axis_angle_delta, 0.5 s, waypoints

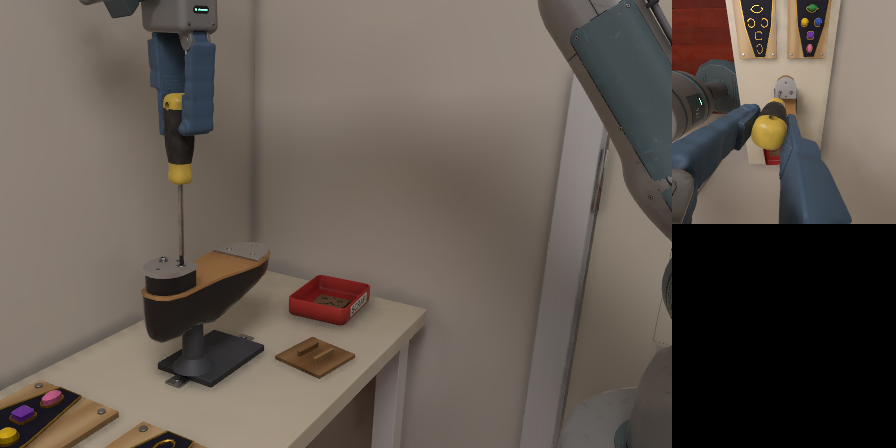R 609 168 329, -2 -2 -100, 98 -20 -1, 31. Camera 50 686 438, 52 -80 -28, -83 -55 4

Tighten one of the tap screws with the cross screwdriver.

position: 0.1 0.1 0.1; rotation: -0.06 0.02 1.00 3.4; gripper: 0.0
